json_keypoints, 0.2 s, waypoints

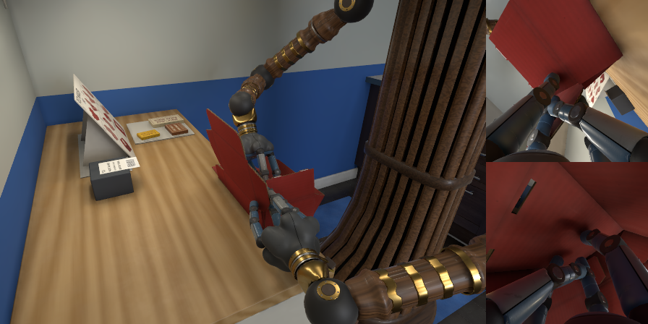R 548 -39 884, 7 63 -78, 8 77 63, 0, tips 0 27 160, 37 5 187, -1 35 190, -26 4 188. L 620 120 956, -21 -98 -3, -10 5 -99, 0, tips 0 -27 161, 26 -4 189, -4 -34 190, -34 -3 189. Base. Camera 951 608 1382, -41 -79 -46, -89 46 1
{"right": {"points": [539.5, -114.6, 977.5, 547.7, -47.0, 878.1, 549.2, -31.6, 890.8], "thumb": [0.0, 27.2, 159.9], "index": [37.3, 4.7, 187.5], "middle": [-1.4, 35.3, 189.8], "ring": [-25.8, 3.9, 187.6]}, "left": {"points": [646.1, 237.2, 960.0, 619.3, 120.6, 946.4, 621.3, 119.5, 966.3], "thumb": [0.0, -26.9, 160.7], "index": [25.9, -4.2, 188.7], "middle": [-4.0, -34.0, 189.7], "ring": [-33.6, -2.7, 189.3]}, "base": [0.0, 0.0, 0.000]}

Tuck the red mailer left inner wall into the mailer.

{"right": {"points": [541.7, -114.1, 970.8, 548.5, -48.4, 870.1, 550.4, -32.8, 882.4], "thumb": [0.0, 29.2, 158.9], "index": [37.8, 3.7, 188.5], "middle": [-1.4, 33.5, 189.4], "ring": [-45.0, -16.6, 190.6]}, "left": {"points": [629.3, 224.9, 970.4, 613.6, 107.6, 947.7, 616.7, 105.1, 967.3], "thumb": [0.0, -29.9, 158.2], "index": [38.0, -5.8, 189.7], "middle": [1.5, -30.8, 188.7], "ring": [-30.3, -4.5, 188.4]}, "base": [0.1, -0.1, 0.000]}
